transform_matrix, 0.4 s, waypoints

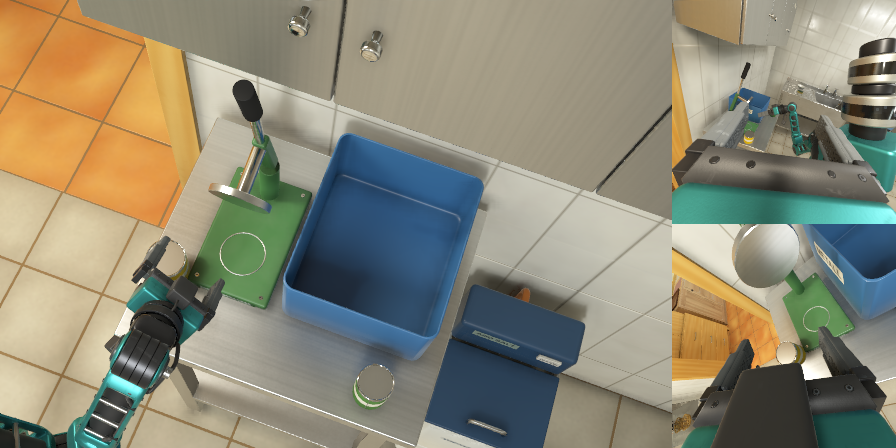R 387 -446 195, 81 9 -58, -20 -89 -42, 94. L 261 66 572, 14 -98 -10, -98 -15 12, 94. Camera 68 -705 1340, 38 6 -92, 33 -94 7
right matrix: 0.552 -0.198 0.810 0.387 -0.451 -0.888 0.091 -0.446 0.701 -0.415 -0.579 0.195; gripper: 0.094
left matrix: 0.128 -0.981 0.144 0.261 -0.077 -0.155 -0.985 0.066 0.989 0.115 -0.095 0.572; gripper: 0.094

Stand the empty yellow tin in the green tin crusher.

right matrix: 0.771 -0.019 0.637 0.381 -0.071 -0.996 0.055 -0.387 0.633 -0.088 -0.769 0.130
left matrix: 0.129 -0.981 0.144 0.261 -0.077 -0.155 -0.985 0.066 0.989 0.116 -0.095 0.572
